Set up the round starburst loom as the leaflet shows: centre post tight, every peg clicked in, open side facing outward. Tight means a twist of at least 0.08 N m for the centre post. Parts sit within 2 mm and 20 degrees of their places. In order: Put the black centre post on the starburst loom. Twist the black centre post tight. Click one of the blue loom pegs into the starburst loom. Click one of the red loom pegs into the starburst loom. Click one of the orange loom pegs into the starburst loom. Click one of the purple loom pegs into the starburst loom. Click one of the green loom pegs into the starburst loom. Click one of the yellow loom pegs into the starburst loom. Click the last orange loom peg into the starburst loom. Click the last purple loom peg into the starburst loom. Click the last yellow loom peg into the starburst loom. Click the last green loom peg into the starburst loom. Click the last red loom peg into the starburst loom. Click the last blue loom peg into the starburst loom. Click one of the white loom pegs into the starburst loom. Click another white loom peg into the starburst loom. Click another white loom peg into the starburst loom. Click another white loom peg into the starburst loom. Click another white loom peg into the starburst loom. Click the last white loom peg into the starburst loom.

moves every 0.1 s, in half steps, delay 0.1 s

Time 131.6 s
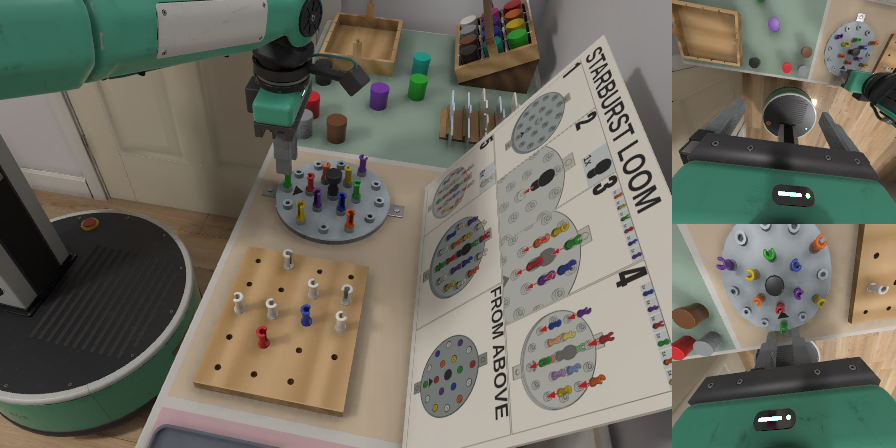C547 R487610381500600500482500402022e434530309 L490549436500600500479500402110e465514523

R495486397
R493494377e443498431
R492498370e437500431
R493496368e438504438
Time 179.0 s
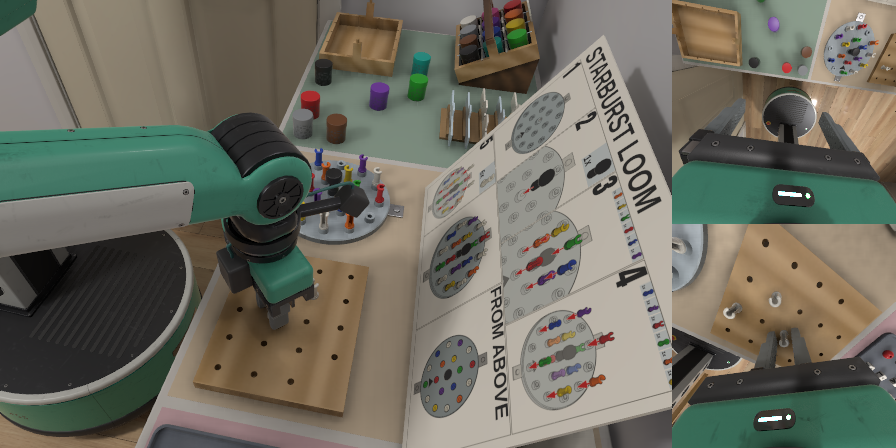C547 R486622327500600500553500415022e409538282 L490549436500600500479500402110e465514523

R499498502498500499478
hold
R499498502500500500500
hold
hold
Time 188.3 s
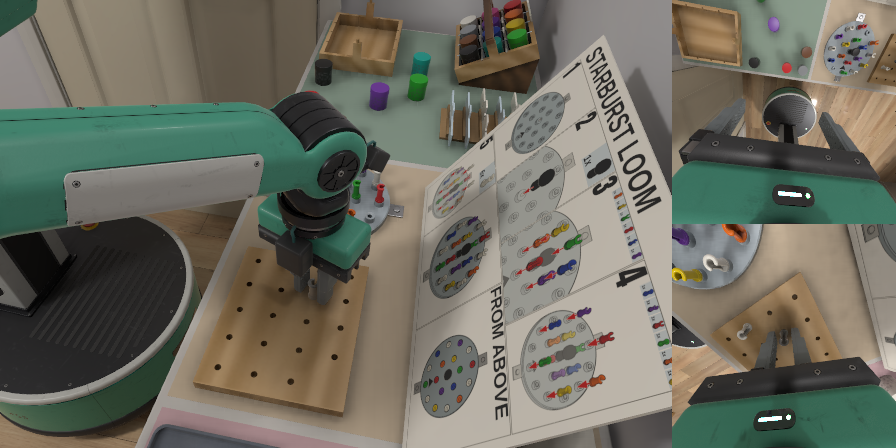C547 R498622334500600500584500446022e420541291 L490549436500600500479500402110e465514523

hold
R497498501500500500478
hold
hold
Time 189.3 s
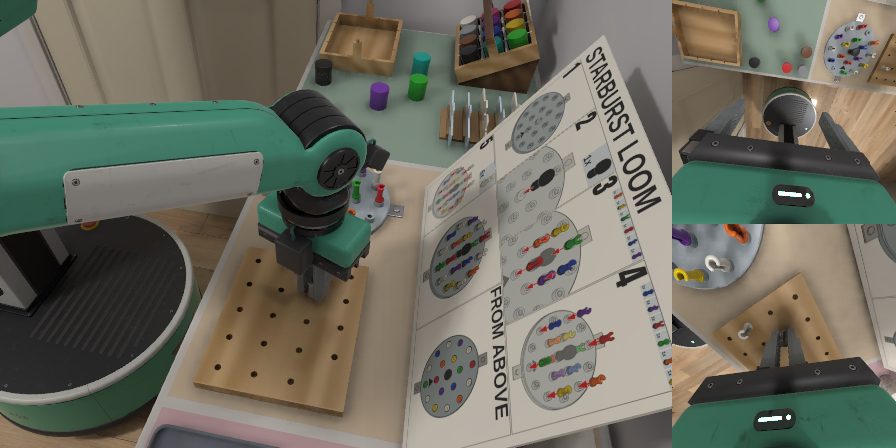C547 R498619335500600500585500448012e419539291 L490549436500600500479500402110e465514523

R492434542500440500500e511468514
R488448582500418500500
R484470615500406500500
R481486632500400500500
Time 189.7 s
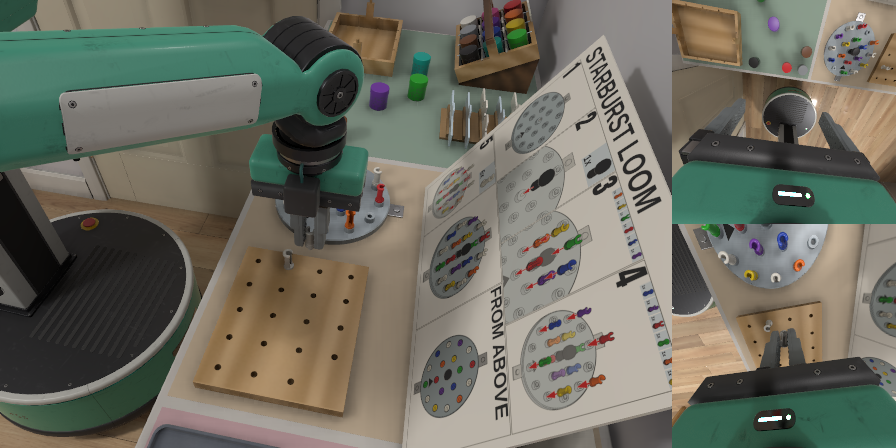C547 R496608350500600500600500500012e423533295 L489549436500600500479500402110e465514523

R480496635500396500500
R480502633500398500500
R479506631500400500500e553506574
R483518608500410500500
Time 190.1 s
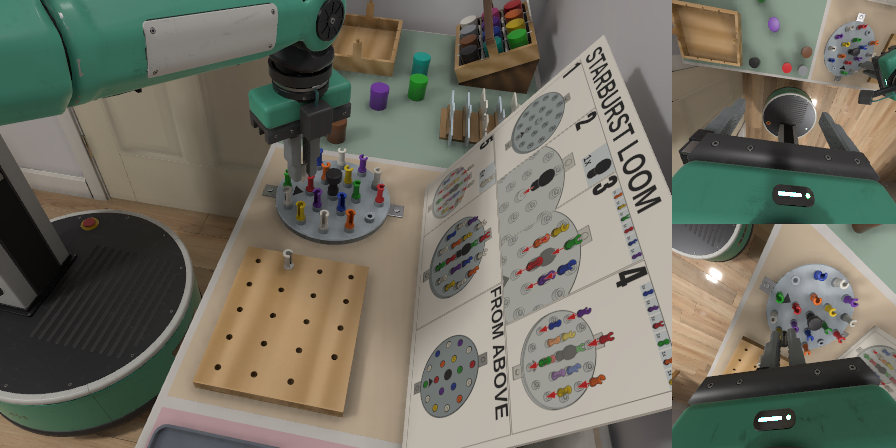C547 R493608375500600500579500561012e431534305 L490549436500600500479500402110e465514523

R486534581500422500500
R491542544502440501500
R498538514503456499500
R498522499501476498500
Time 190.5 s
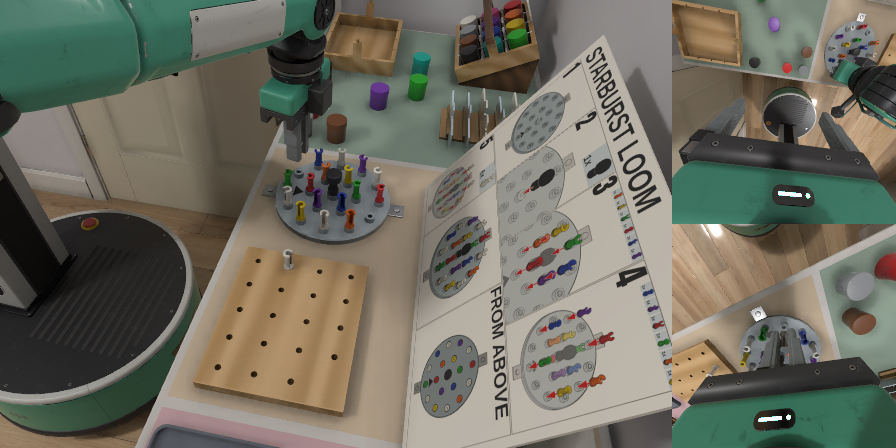C547 R491616390500600500535500594012e438539316 L490549436500600500479500402110e465514523

hold
R498498499
hold
hold
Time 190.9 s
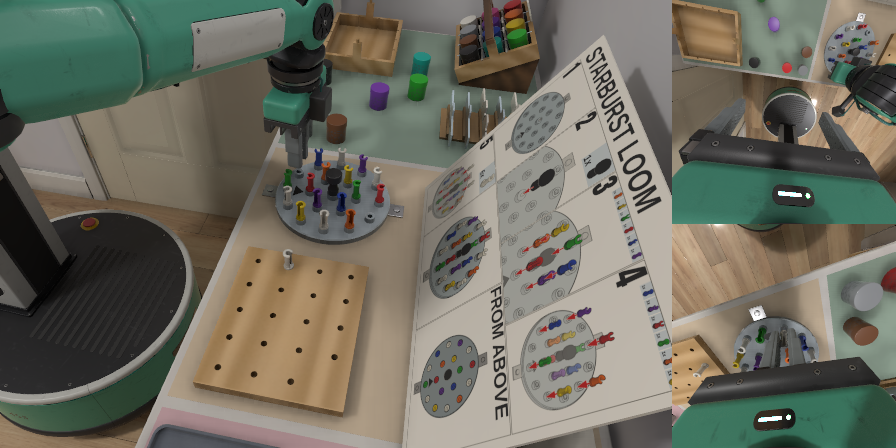C547 R491617390500600500531500595012e438540316 L490549436500600500479500402110e465514523

hold
hold
hold
R496498498
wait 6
R498504499
R498508499
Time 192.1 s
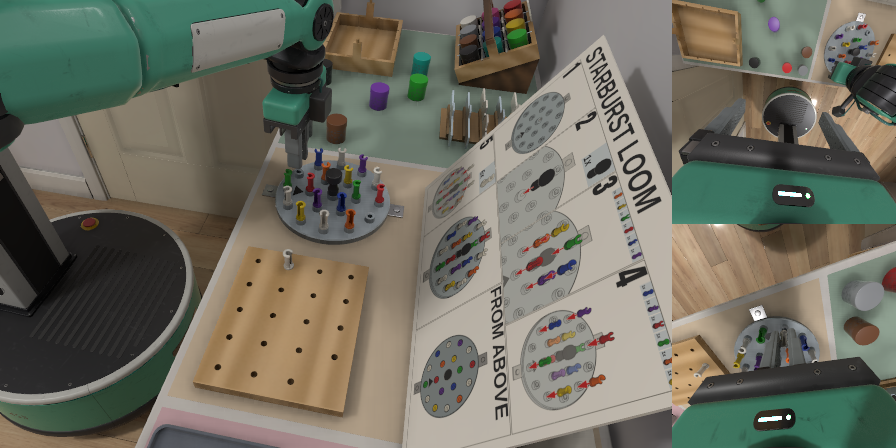C547 R491617389500600500531500595012e438540316 L490549436500600500479500402110e465514523

R498510499
R498512499
R498512499
R498514499
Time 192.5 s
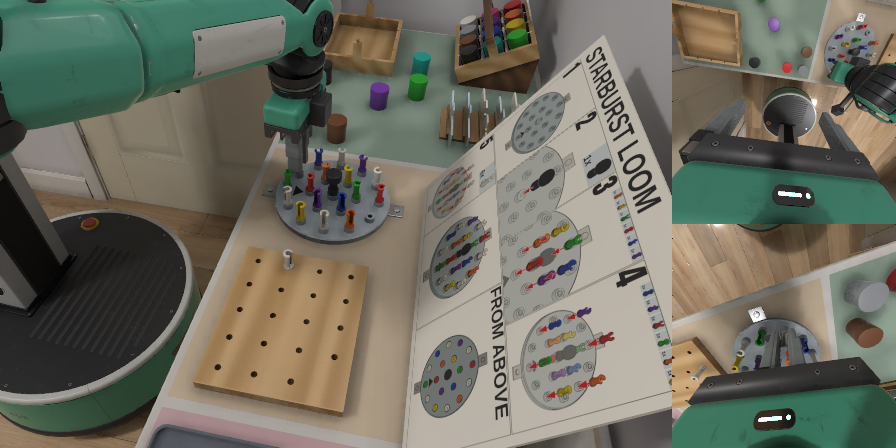C547 R491620389500600500531500595012e438541316 L489549436500600500479500402110e465514523

R498518499
R498522499
hold
hold
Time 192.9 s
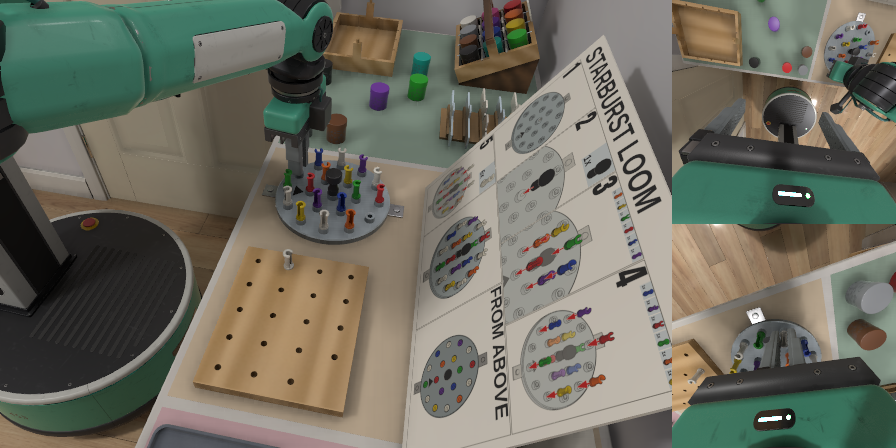C547 R491621390501600500531500595012e439542316 L489549436500600500479500402110e465514523

R496506498
R496500498499500502510
hold
hold
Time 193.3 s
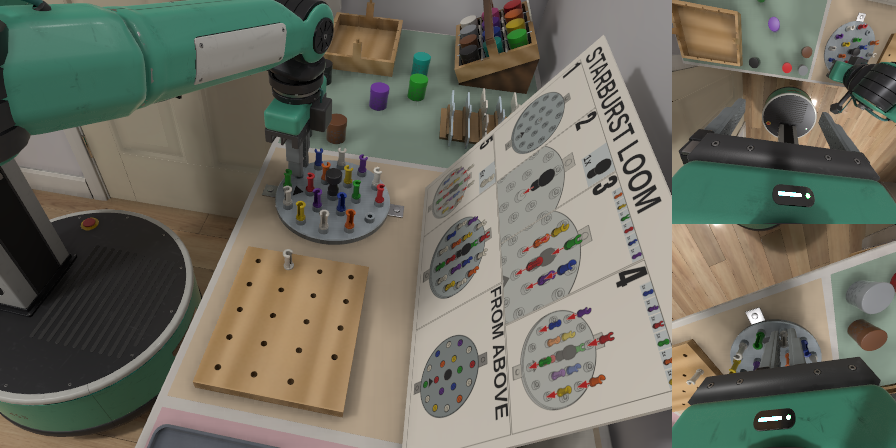C547 R491621390500600500531500595021e439542316 L490549436500600500479500402110e465514523

hold
R498494499
R498482499
R498466499
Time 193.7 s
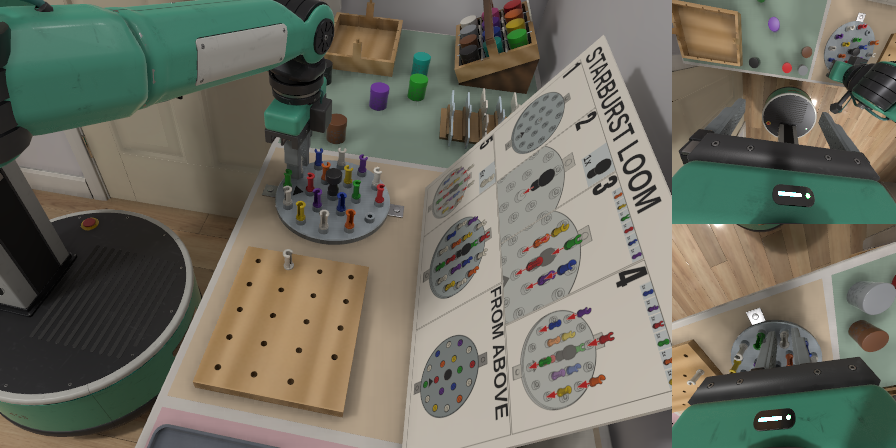C547 R491621389500600500531500595022e439542316 L490549436500600500479500402110e465514523

R497448497
R498438490
R497448462500502500500e481470470
R497470429500504500500e469478451
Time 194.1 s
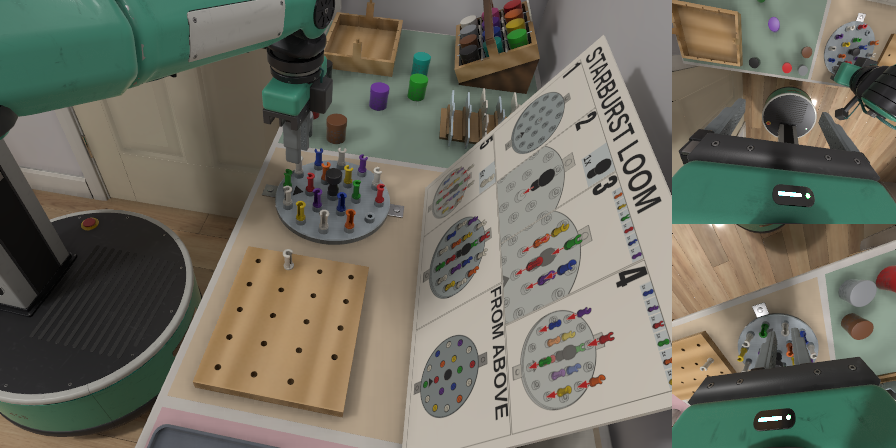C547 R491612389500600500531500595022e438537315 L490549436500600500479500402110e465514523

R495488397500506500500
R497496378
R497498374500504500500
R495502378500504500500
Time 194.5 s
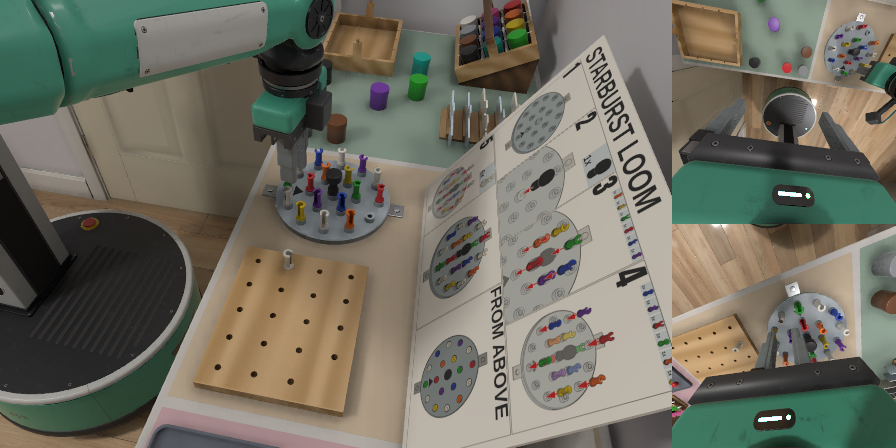C547 R490608366500600500535500594022e426535298 L490549436500600500479500402110e465514523

R496508395500504500500
R496516420
R498524455500502500500
R498528484
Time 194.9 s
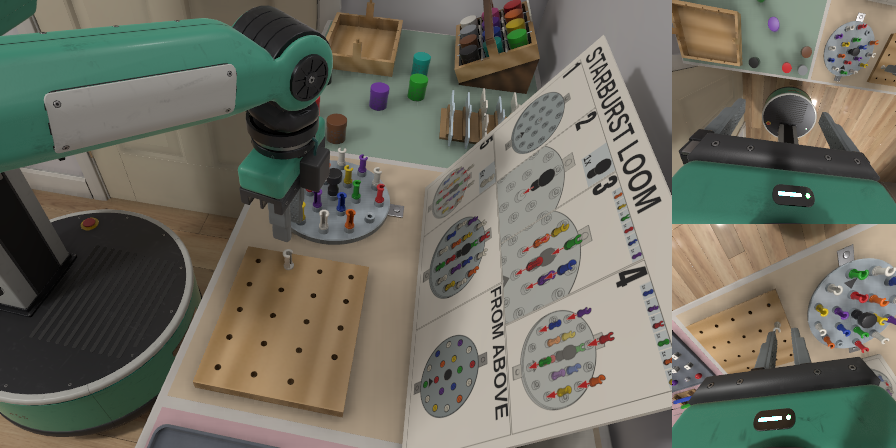C547 R490610347500600500537500593022e418536290 L489549436500600500479500402110e465514523

R500518500
Re509498509
hold
R497498501
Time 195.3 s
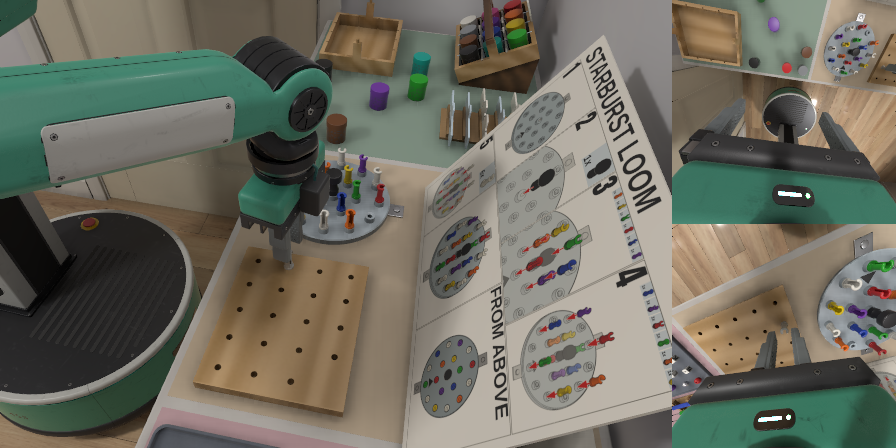C547 R490614345500600500537500593022e418537290 L490549436500600500479500402110e465514523

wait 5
R499498502
hold
hold
R497498501
hold
hold
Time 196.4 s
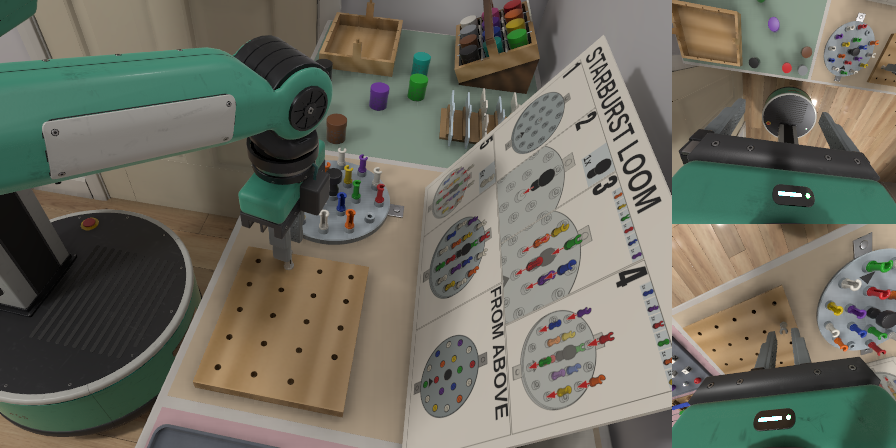C547 R490614345500600500537500593022e418538290 L490549436500600500479500402110e465514523

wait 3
R497508501
R497518501
R497528501
R498530499
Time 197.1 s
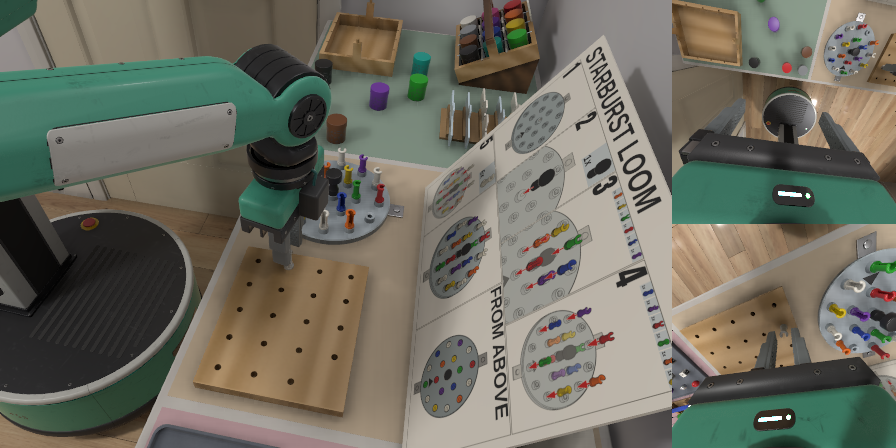C547 R490617345500600500537500593022e418539290 L490549436500600500479500402110e465514523

R498524499
R497514501
R497506501
hold
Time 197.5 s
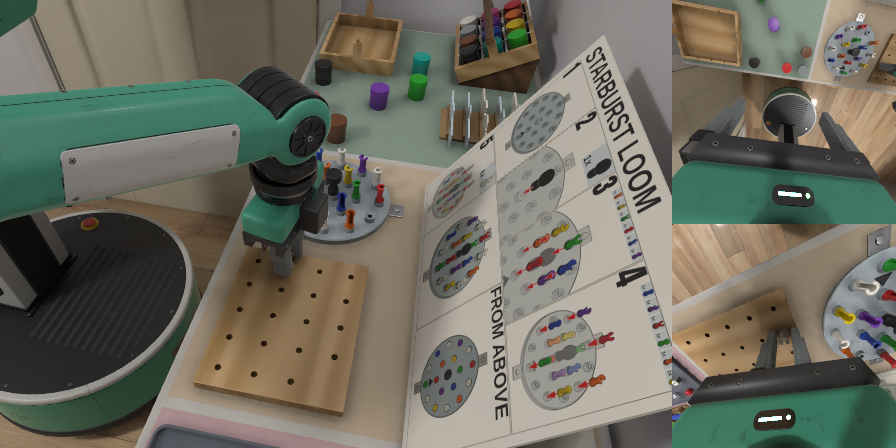C547 R490622345500600500537500593022e419541290 L490549436500600500479500402110e465514523

hold
R497498501498500499478
hold
hold
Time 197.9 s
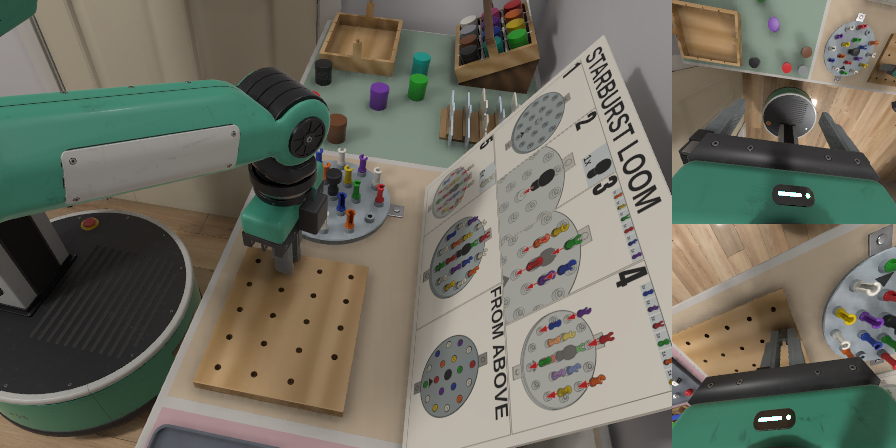C547 R490622345500600500537500593011e419541290 L490549436500600500479500402110e465514523

hold
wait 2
R500482500
R501464503500502500500
R510442511500508500500
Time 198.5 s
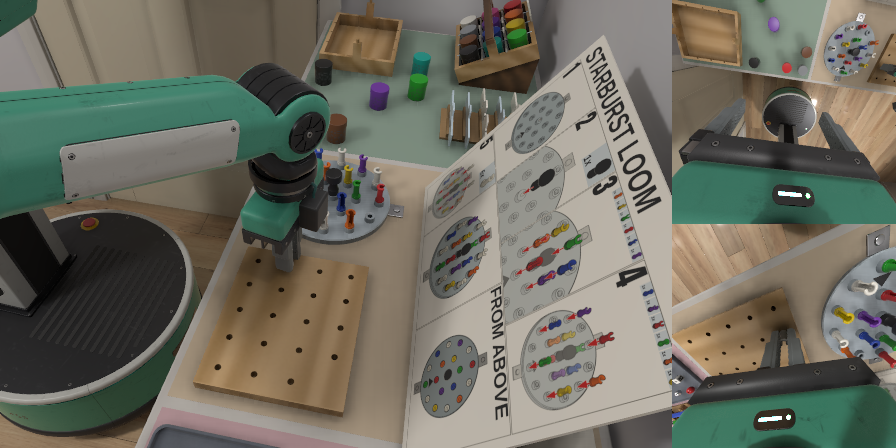C547 R490619345500600500538500593011e419540290 L490549436500600500479500402110e465514523

R526434525500514500500
R558444552500518500500
R581470573500520500500
R593490581500522500500e581502604
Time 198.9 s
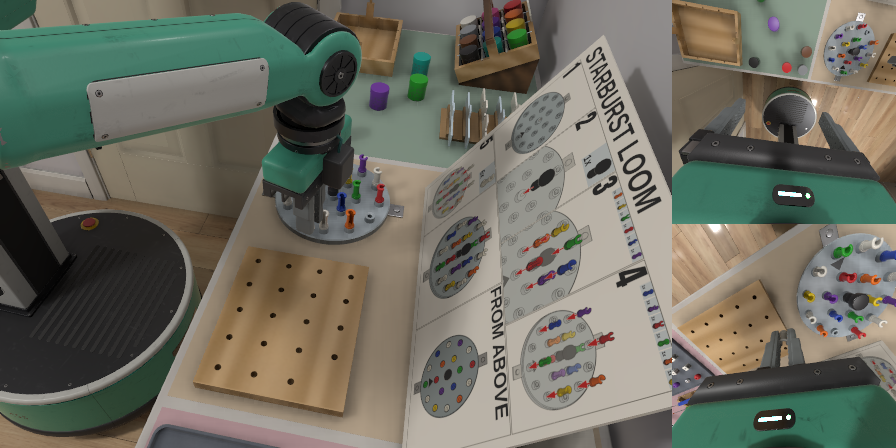C547 R501608355500600500549500587011e428536300 L489549436500600500479500402110e465514523

R589502576501522498500
R565518557501520498500
R537534534501518498500
R516542514499514497500
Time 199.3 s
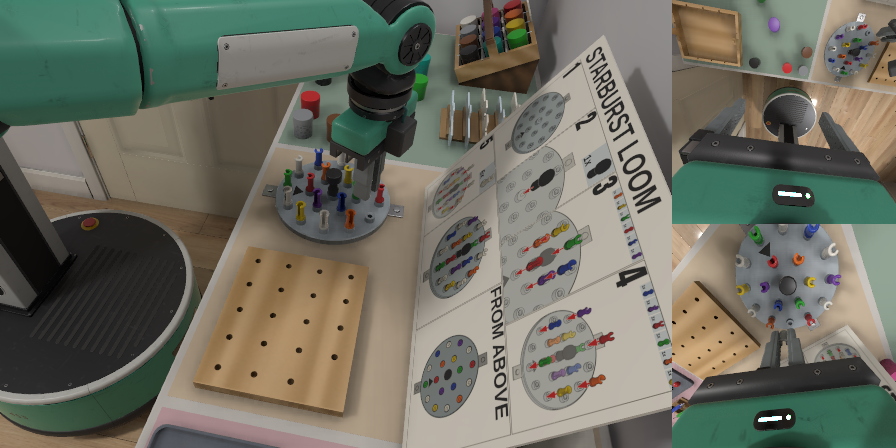C547 R516612367499600500561500579011e439539317 L490549436500600500478500402110e465514523

R505538502499510497500
R498522499
R498506499500502500500
hold
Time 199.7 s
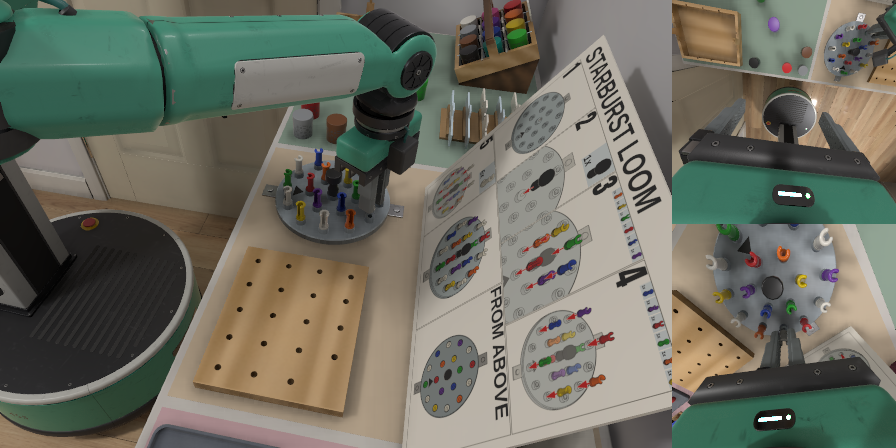C547 R517617368500600500565500576011e440542319 L490549436500600500479500402110e465514523

hold
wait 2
R496498498
hold
hold
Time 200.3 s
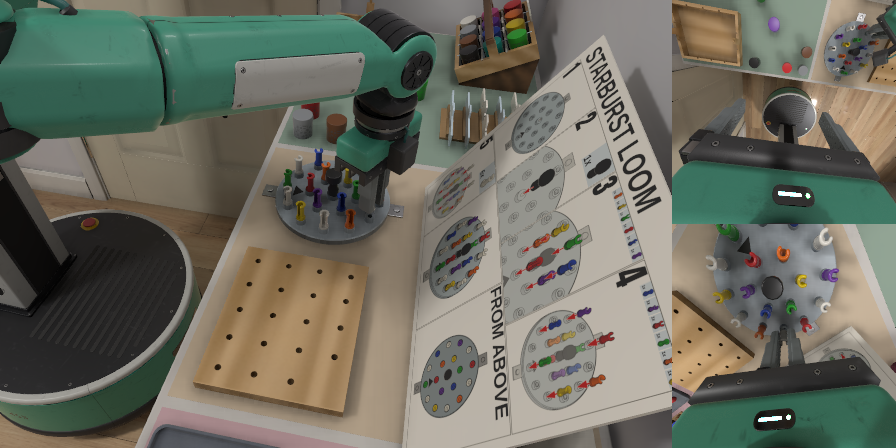C547 R517617368500600500565501576011e440542318 L490549436500600500479500402110e465514523

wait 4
R498502499
R498508499
R498512499
R498512499
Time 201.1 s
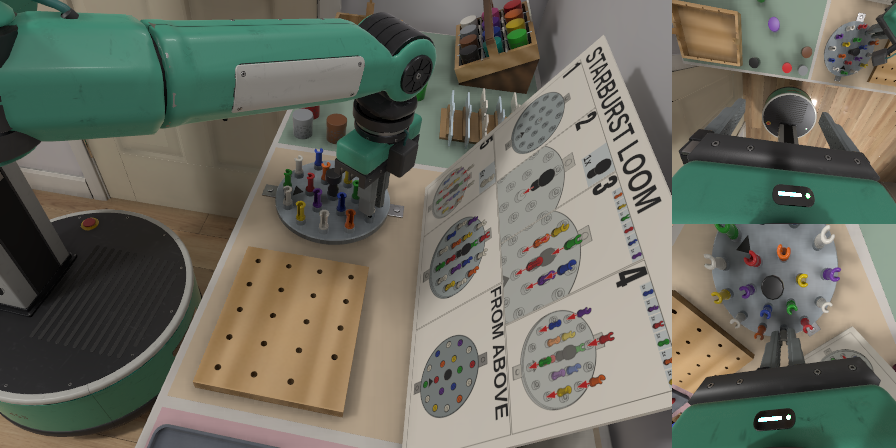C547 R517619367500600500565500576011e440543319 L490549436500600500479500402110e465514523

R496512498
R496514498
R496518498
R498522499500500500500
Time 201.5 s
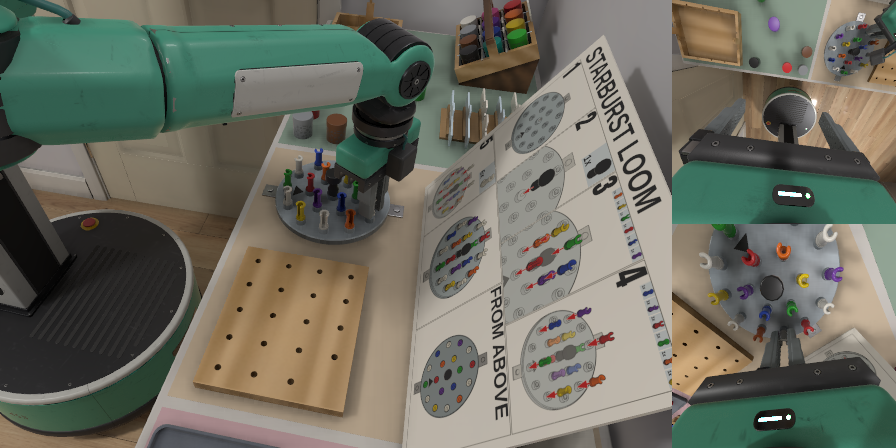C547 R517620367500600500565500576011e440544319 L489549436500600500479500402110e465514523

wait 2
R496512498
hold
R496510498
R496506498
R496500498500500500511
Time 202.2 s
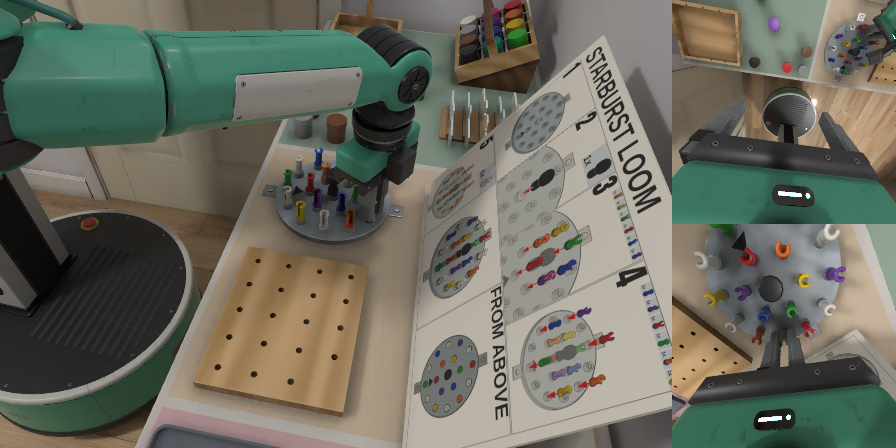C547 R517621367500600500565500576011e440544319 L489549436500600500479500402110e465514523

hold
hold
R496496500
R497492501
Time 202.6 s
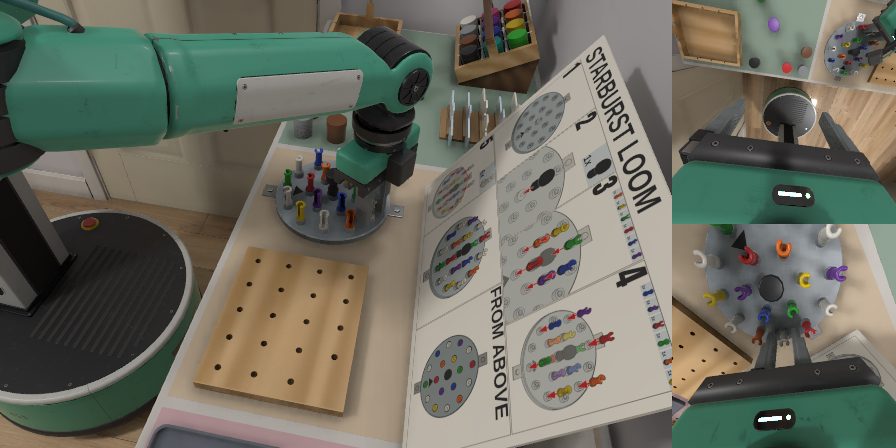C547 R517622367500600500565500576022e440544318 L490549436500600500479500402110e465514523

R497482501
R497464501
R496436500
R491410505
